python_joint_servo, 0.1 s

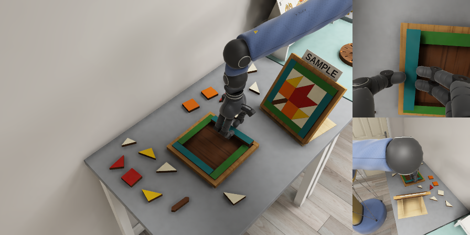R joints 102 40 -115 110 -71 3 68, 707 -222 40, -2 -1 -100, -2 100 -1, 19, tips 0 -22 159, 15 19 160, -15 19 160. Torso joints 714. Base. Camera 203 461 1045, 52 -43 -74, -68 -73 -6
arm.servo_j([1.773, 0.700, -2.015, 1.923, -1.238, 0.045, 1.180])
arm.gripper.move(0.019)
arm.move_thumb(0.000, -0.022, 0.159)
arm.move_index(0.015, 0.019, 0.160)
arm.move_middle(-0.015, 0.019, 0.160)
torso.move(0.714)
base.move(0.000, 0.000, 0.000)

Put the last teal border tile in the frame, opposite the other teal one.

arm.servo_j([1.772, 0.703, -2.016, 1.935, -1.234, 0.024, 1.188])
arm.gripper.move(0.004)
arm.move_thumb(0.000, -0.018, 0.157)
arm.move_index(0.015, 0.015, 0.158)
arm.move_middle(-0.015, 0.015, 0.158)
